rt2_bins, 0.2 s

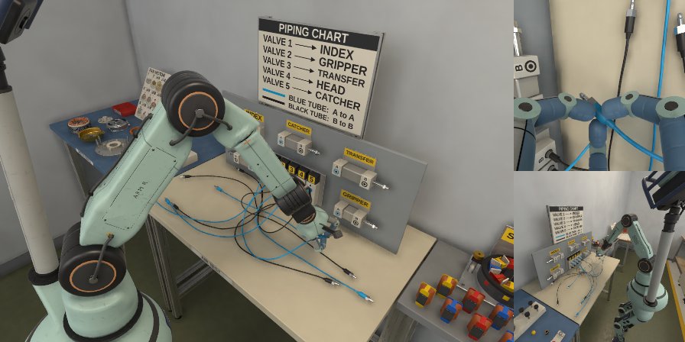R 529 -217 94, 53 -14 -84, -70 48 -52, 10, tips 0 -13 131, 12 4 132, -12 5 132. Base. Camera -125 -561 799, 61 58 -55, 69 -72 0

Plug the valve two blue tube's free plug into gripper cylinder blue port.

0 145 141 129 127 120 155 255 128 128 128 128 128 128 128 128 128 128 128 128
